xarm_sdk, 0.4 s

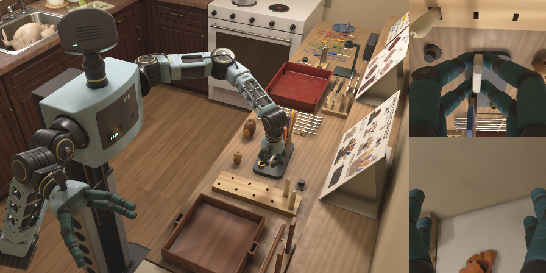R 436 -450 550, 95 -19 -24, -23 -97 -12, 112, tips 19 -66 131, 19 66 131, -19 66 131, -19 -66 131. L 538 325 157, -2 19 -98, -100 -6 0, 3, tips 19 10 131, 19 -9 131, -19 -11 131, -19 8 131. Base. Camera 832 -795 1168, -36 70 -62, 89 45 -1
right.set_servo_cartesian([436.3, -450.2, 549.8, -153.0, -74.1, -39.4])
right.set_gripper_position(850)
right.move_thumb(18.6, -65.8, 131.2)
right.move_index(18.6, 65.7, 131.2)
right.move_middle(-18.6, 65.7, 131.2)
right.move_ring(-18.6, -65.7, 131.2)
left.set_servo_cartesian([538.4, 325.3, 157.2, 179.7, 11.0, -86.9])
left.set_gripper_position(20)
left.move_thumb(18.5, 9.9, 130.7)
left.move_index(18.6, -8.8, 131.0)
left.move_middle(-18.6, -10.8, 130.7)
left.move_ring(-18.6, 8.2, 131.0)
base.move(0.0, 0.0, 0.0)

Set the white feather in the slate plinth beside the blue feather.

right.set_servo_cartesian([436.6, -450.9, 549.6, -152.8, -74.1, -39.6])
left.set_servo_cartesian([548.3, 346.5, 146.4, 180.0, 20.9, -86.6])
left.set_gripper_position(0)
left.move_thumb(18.5, 0.0, 126.5)
left.move_index(18.6, 6.8, 123.0)
left.move_middle(-18.6, 4.7, 123.5)
left.move_ring(-18.6, -8.0, 123.0)
base.move(0.1, -0.1, 0.0)
